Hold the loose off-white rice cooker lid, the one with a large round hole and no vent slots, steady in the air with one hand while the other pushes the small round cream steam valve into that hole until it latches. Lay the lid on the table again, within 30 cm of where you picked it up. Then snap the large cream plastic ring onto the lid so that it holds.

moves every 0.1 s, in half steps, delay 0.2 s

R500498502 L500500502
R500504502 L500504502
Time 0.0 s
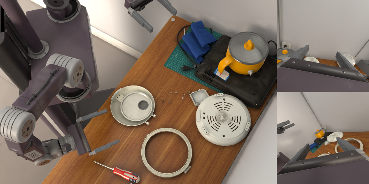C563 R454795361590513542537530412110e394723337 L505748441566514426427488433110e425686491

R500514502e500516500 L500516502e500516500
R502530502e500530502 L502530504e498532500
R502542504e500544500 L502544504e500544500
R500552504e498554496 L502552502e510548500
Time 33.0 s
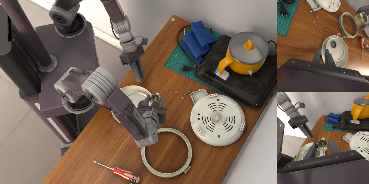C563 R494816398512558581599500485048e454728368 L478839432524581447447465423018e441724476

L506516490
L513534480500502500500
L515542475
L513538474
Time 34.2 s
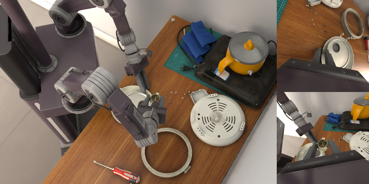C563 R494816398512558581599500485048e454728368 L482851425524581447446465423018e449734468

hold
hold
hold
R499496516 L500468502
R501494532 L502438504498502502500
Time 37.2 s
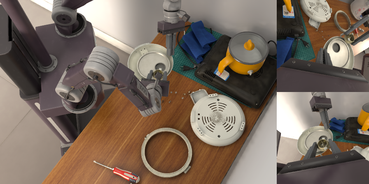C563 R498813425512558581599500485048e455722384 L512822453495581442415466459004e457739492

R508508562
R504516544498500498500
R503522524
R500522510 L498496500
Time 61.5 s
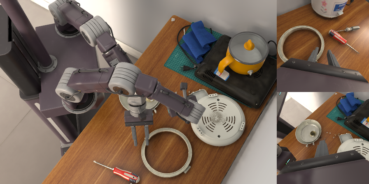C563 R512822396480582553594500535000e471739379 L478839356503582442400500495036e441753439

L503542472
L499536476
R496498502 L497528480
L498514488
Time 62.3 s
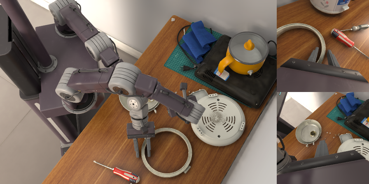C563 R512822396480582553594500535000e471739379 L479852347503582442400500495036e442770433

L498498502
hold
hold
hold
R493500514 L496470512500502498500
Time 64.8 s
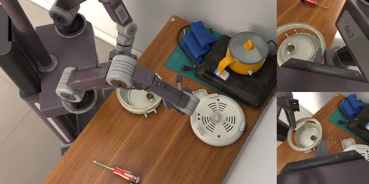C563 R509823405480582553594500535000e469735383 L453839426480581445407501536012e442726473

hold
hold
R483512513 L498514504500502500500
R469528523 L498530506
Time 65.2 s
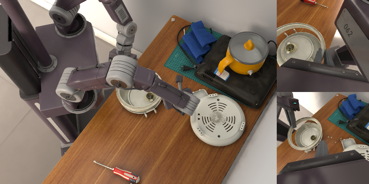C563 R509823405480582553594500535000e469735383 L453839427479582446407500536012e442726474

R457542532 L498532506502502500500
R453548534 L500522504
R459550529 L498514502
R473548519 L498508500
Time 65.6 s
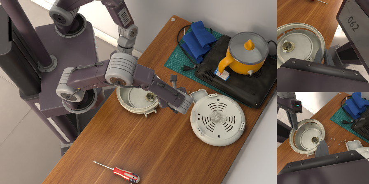C563 R503830410480582553594500535000e469734385 L453844428478582447407499538012e445729473

R488540510 L498504500
R494532504 L500504500
R498522500 L498506502
R498514500 L498508502
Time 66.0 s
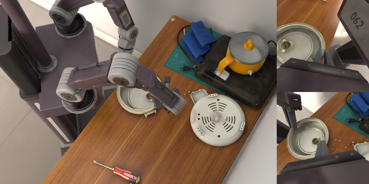C563 R498840413480582553594500535000e470736386 L453846428478582447407499538012e447731472

R500512500 L498512502
R500514500 L498514502
R500516500 L498516502
R500518500
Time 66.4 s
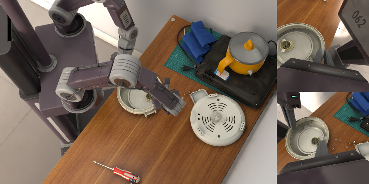C563 R498842413480582554594500535000e472737385 L453847428478582447407500538012e448731472

hold
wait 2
R500514500
R500496498 L498508502
R502474496 L498500502
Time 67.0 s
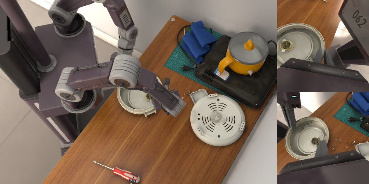C563 R498842413480582554594499535000e472738385 L453847428478582447407500538012e448731472

R502452496 L498492500
R500442496 L498484502
R498446498 L496480502
R498456500 L498480502
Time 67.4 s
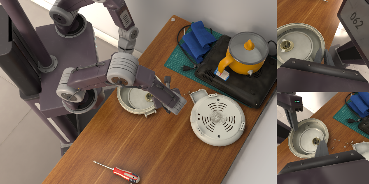C563 R498836412480582553594500535000e469735386 L453846428477582448407499538012e447731472

R498476500 L500486500
R498492500
L500496500
hold
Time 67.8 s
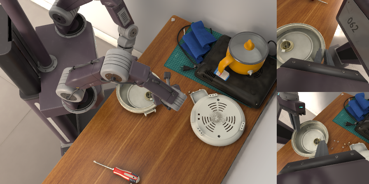C563 R498829412480582553594500535000e466730386 L452843428477582448407499538012e445729473

hold
R502488494500500500540 L498508502498500496500
R509476484500500500540 L500518502
R515468477500500500540 L500516502
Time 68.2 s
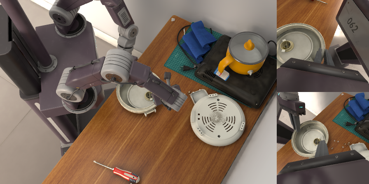C563 R498829411480582553594500535000e466730386 L452843428478582447407499538012e445728473

R517464473500500500535 L500510500500500500520
R517460469
R519456467 L498498504
R519458469 L503480514
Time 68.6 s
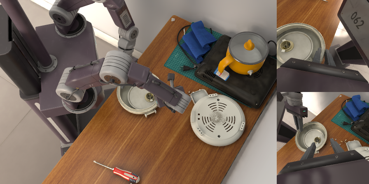C563 R502822406480582553594500535060e465730385 L453847428478582447407499538030e447731472

R517462471 L509462526498500500528
R513466476 L515444539
R511472480 L518434549
R509478484 L520430555
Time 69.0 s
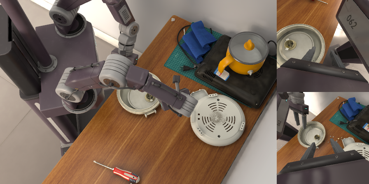C563 R506814400480582553594500535060e465731382 L454843431478582447407500538059e445728475

R506484488 L522430557502500500500
L520434555
R498496500 L520438553
L516448545
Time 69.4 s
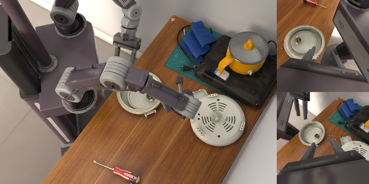C563 R508809396480582553594500535060e466732380 L459827443478582447407500537060e437720484

R498498502 L511462532
L505478518
hold
hold
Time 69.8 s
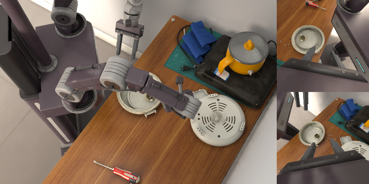C563 R508809396480582553594500535060e466732380 L462817451478582447407500538060e432717489

hold
hold
hold
hold
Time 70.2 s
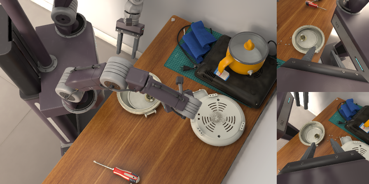C563 R508809396480582553594500535060e466732380 L462817451478582447407499538060e431717489

hold
hold
hold
hold
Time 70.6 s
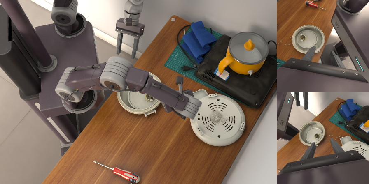C563 R508809396480582553594500535060e466732380 L462817451478582447407499538060e431717489

hold
hold
hold
hold
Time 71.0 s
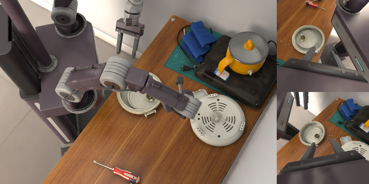C563 R508809396480582553594500535060e466732380 L462817451478582447407499538060e431717489

done
